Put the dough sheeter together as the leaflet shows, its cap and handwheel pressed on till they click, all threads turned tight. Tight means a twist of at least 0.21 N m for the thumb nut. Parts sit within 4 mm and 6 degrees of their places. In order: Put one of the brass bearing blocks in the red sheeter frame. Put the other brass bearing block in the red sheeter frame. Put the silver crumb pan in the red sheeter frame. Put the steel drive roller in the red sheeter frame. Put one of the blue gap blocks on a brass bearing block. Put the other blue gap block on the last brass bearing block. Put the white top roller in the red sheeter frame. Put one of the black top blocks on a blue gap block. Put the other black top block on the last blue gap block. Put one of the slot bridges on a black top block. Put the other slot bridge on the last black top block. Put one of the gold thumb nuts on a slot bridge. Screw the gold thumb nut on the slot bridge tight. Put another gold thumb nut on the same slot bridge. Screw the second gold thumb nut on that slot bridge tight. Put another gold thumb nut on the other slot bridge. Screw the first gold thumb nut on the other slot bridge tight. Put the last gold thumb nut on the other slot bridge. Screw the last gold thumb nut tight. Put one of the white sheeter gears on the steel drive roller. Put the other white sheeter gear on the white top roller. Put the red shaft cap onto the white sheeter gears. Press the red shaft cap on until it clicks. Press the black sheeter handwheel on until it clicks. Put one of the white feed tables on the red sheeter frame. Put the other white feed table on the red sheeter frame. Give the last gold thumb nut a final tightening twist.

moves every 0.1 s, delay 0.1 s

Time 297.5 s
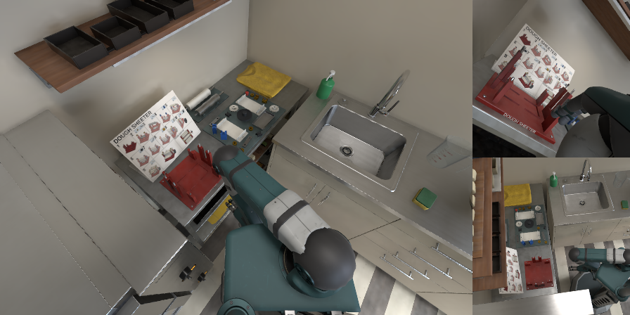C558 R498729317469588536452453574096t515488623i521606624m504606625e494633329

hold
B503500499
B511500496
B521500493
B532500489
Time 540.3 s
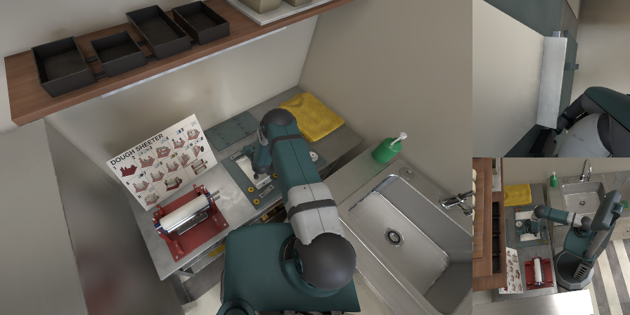C558 R525737409544565562419500558011t515529624i515567626m506544566e529613346

Rt500488500i500511500m500500502
Rt500488500i500509500
Rt500492500i500505500m500500506
Rt500498500m500500506
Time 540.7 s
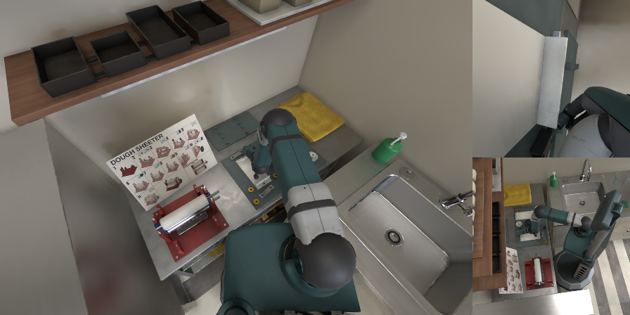C558 R525737409544565562419500558027t515518624i515577626m506543568e529613346

hold
Rm500500502
R500496499m500500501
R499491497
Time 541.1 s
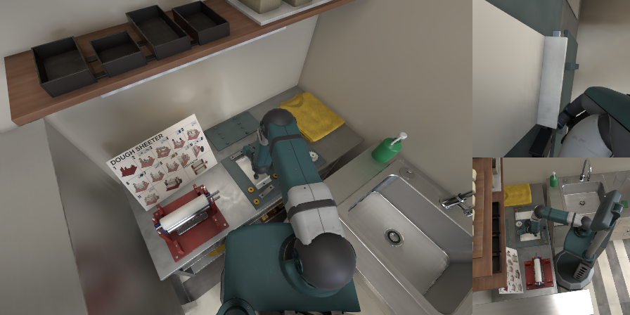C558 R525737409544565562419500558028t515517624i515577626m506543574e529613346

R496483493500499500500
R493474489500498500500
R494476491
R498489496
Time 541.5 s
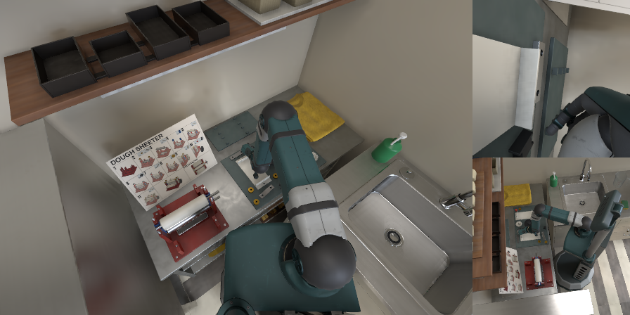C558 R523728406543565563418500557028t515517624i515577626m506543574e528605346

hold
hold
R500500500499501501500t500501500i500499500
R503498500497507510500
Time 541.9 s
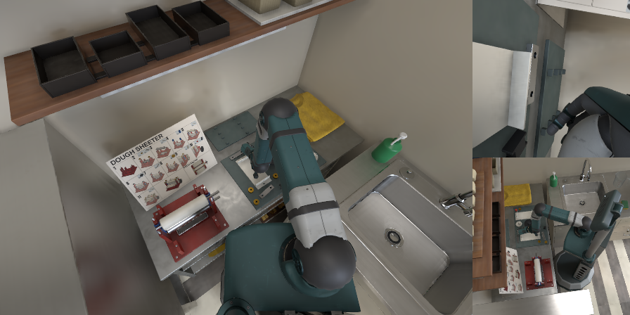C558 R523727405543566562418500557028t515517624i515577626m506543574e528602345

R506498501496515520500t500501500i500498500
R507498501495518524500
R508498501494519524500i500498500
R508498501495519524500t500502500
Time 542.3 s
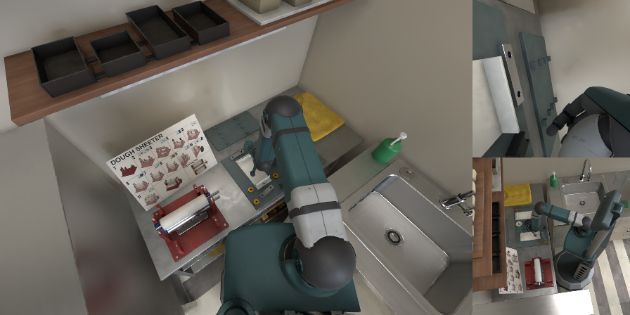C558 R524727405534580549434483573026t515518624i515575626m506543574e530600345

R508498501495519524500t500501500i500498500
R508499501495519524500t500505499i500494499m500500499
R508499501496520525500t500501500i500498500m500500501
R508499500496520524500t500501500m500500501
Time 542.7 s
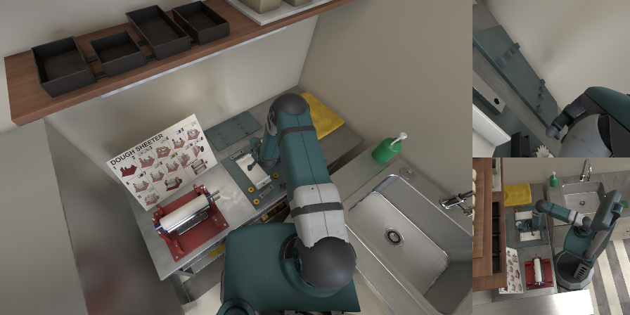C558 R527727405514593535467471590021t515521624i515571625m506543573e534599346

R509500500496520524500i500501500
R509500500497520524500t500501500
R509500499497520524500i500499500
R509500499497520524500
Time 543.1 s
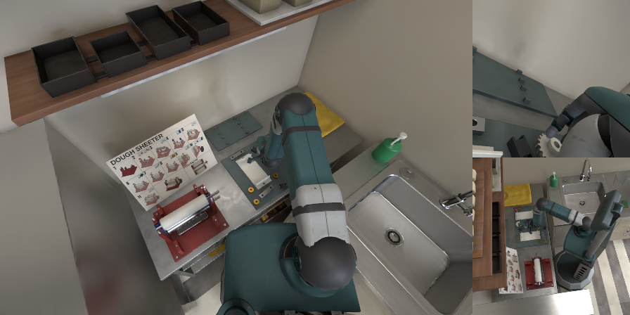C558 R529726405489595530507471595021t515521624i515572625m506543575e538599346

R509500499498520524500i500499500
R509501499498520523500t500501500
R509501498498520524500i500499500
R508501498498520524500t500504499i500495499m500500498
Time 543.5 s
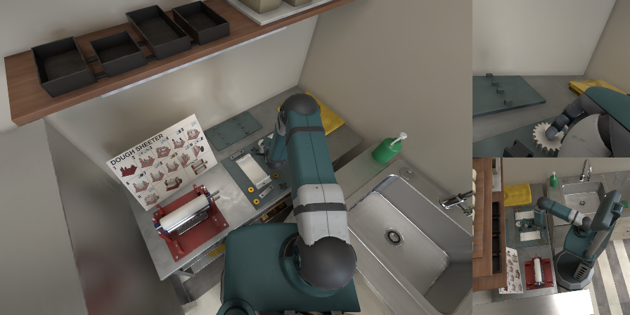C558 R532726405465588533544484588020t515522624i515571626m506543575e541599346

R508501498498519522500t501500500i500499500m500501500
R505501499499512514500t500501500
Rm500500501
R501500500
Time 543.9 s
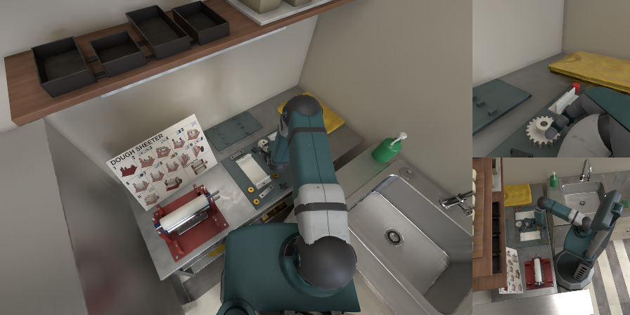C558 R534726404451577541564500577019t515523624i515570625m506544574e543601346

hold
R500501501
R494509504499498500500
R489518507499497499500
R488519509499497499500
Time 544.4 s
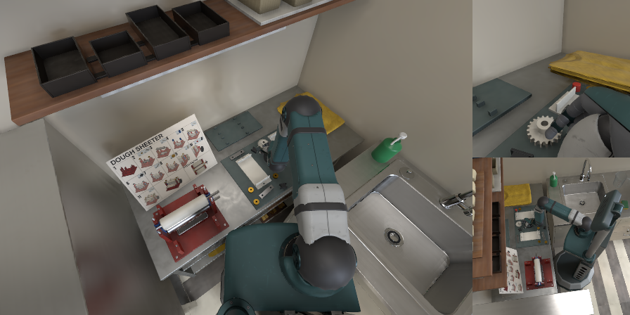C558 R533728405451578540564500577018t515524624i515570626m506543574e542602347

R489516508
R492512505500498500500
R495508504
R498504502
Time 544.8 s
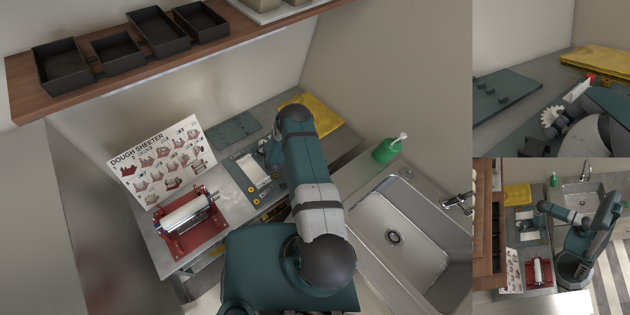C558 R528735408450578538561500580018t515524624i515570626m506543574e540610347

hold
hold
Rt500504500i500495500
hold
Rt500504500i500494500
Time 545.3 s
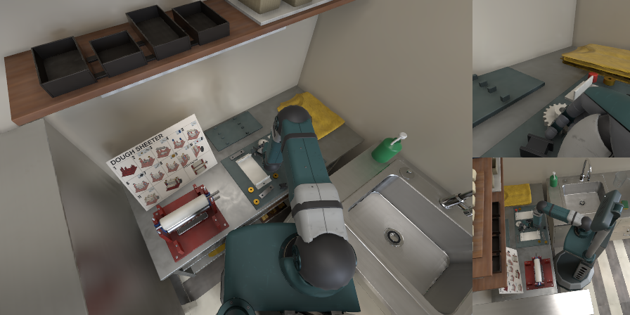C558 R528736409450578538560500580017t515525624i515569626m506543574e540611347

Rt500504500i500494500
Ri500494500
Rt500501500i500497499
Rt500505499i501494498m500500497
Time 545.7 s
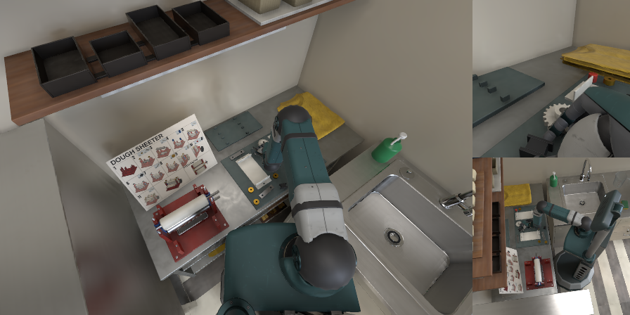C558 R528736409450578538560500580011t515528624i515563626m506543574e540611347

Ri501495498
Rt501508498i501493498m500500497
Rm500500497
Rm500500497
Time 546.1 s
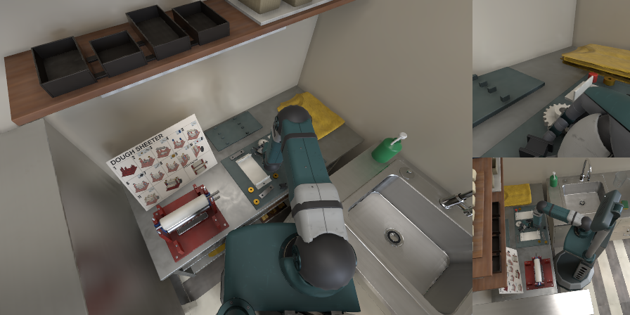C558 R528736408450578538560500580010t515528624i516562625m507544572e540611347

Rt500507499m500500497
hold
R500496500m500500497
R501488500
